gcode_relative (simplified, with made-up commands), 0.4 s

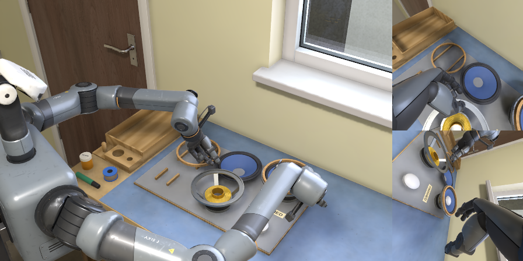R 718 -349 189, 62 -11 -78, 23 97 5, 67, tips 17 5 124, 27 88 125, 6 89 125, -13 40 66. L 637 9 123, 32 -58 -75, -16 -81 57, 16, tips 17 -31 123, 25 -64 125, 6 -63 124, -13 -40 67. Base. Camera -146 -1007 1193, 46 66 -59, 80 -60 -4

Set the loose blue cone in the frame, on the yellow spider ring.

T1 G91 G1 X0.0 Y0.0 Z0.0 A0.0 B0.0 C0.0 S67.0
T2 G91 G1 X6.9 Y10.5 Z-3.9 A-5.3 B4.0 C14.4 S16.8
